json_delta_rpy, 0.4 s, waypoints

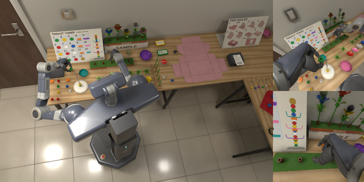R 588 -262 103, 28 32 -91, 74 -67 0, 30, tips 15 16 125, 15 77 126, 6 43 74, -9 40 66, -22 39 60. L 502 108 315, -25 -34 -91, -82 57 1, 10, tips 16 -28 124, 16 -61 125, 7 -45 65, -10 -42 58, -22 -41 52. Base. Camera -352 165 1685, 31 -27 -91, -50 -86 8

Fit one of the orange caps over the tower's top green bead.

{"right": {"position": {"x": 26.9, "y": -95.9, "z": -44.0}, "rotation": {"roll": -0.3, "pitch": 0.0, "yaw": -22.7}, "index": {"index_x": 0.4, "index_y": -0.6, "index_z": 0.0}, "middle": {"middle_x": 0.0, "middle_y": -0.3, "middle_z": -0.5}, "ring": {"ring_x": 0.0, "ring_y": -0.1, "ring_z": -0.5}, "little": {"little_x": 0.1, "little_y": 0.0, "little_z": 0.1}}, "left": {"position": {"x": -2.8, "y": -3.6, "z": -1.6}, "rotation": {"roll": -0.1, "pitch": 0.0, "yaw": 0.0}, "grip": 0.00, "thumb": {"thumb_x": 0.6, "thumb_y": -6.2, "thumb_z": -1.4}, "index": {"index_x": 0.8, "index_y": 6.2, "index_z": -1.9}, "middle": {"middle_x": 0.0, "middle_y": 0.5, "middle_z": 0.4}, "ring": {"ring_x": -0.2, "ring_y": -0.2, "ring_z": -0.1}, "little": {"little_x": 0.8, "little_y": -0.1, "little_z": 0.7}}, "base": {"forward": 0.0, "left": -0.1, "turn_left": 0.0}}
